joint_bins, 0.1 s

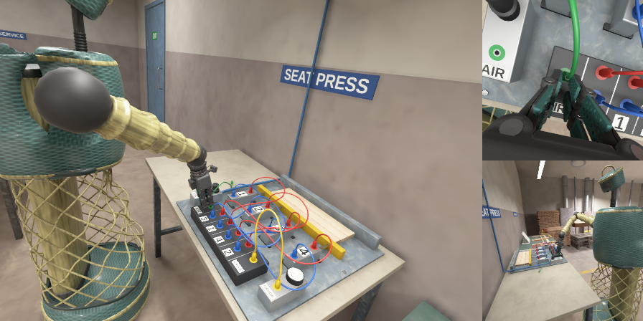R joints 136 71 18 134 -113 -50 49, 541 -365 93, 27 8 -96, 26 -97 0, 14. Torso joints 719. Base. Camera 370 -1215 649, 31 87 -38, 95 -28 12

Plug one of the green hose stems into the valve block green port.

126 127 128 127 126 130 129 0 128 128 128 128
